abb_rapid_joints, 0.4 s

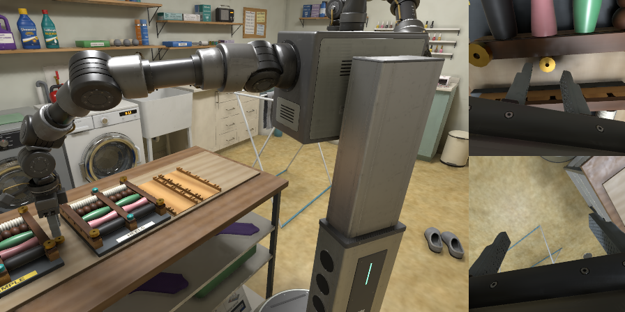R joints 135 33 -91 137 -76 43 -160, 339 -187 453, 0 0 -100, 0 100 0, 110. L joints 46 91 -95 59 -46 23 -13, 191 817 65, 0 0 -100, 99 17 0, 40. Torso joints 834. Base. Camera -610 589 582, 85 -34 -40, -36 -93 1
T_ROB_R: MoveAbsJ [135.4,32.7,-90.6,136.8,-75.6,43.1,-160.4], vmax, fine, tool0;
T_ROB_R: g_MoveTo 110.0;
T_ROB_L: MoveAbsJ [46.0,90.9,-94.9,58.9,-46.0,23.5,-12.6], vmax, fine, tool0;
T_ROB_L: g_MoveTo 39.6;
Set_torso [834.2];
Set_base [0.0,0.0,0.0];

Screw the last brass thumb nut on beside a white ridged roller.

T_ROB_R: MoveAbsJ [135.4,32.8,-90.6,137.0,-75.6,43.1,-160.3], vmax, fine, tool0;
T_ROB_L: MoveAbsJ [41.3,86.5,-98.1,54.9,-37.7,26.1,-8.4], vmax, fine, tool0;
Set_base [-0.1,0.0,0.0];
